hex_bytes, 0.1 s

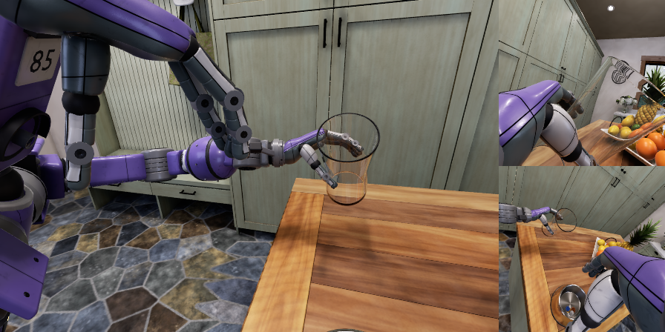R -79 83 208, 0 100 0, 89 0 45, 96, tips 15 -12 123, 21 106 124, 4 106 125, -13 107 122. L 188 266 547, 74 41 -53, -67 57 -48, 81, tips 13 6 124, 20 -90 125, 4 -90 126, -13 -90 122. Camera 441, -3 42 90, 100 7 0

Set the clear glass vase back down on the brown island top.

80080080080080080000080080080080080080080080080080080080078E7C77CA7F787572F507800800800800800800800800800800800800
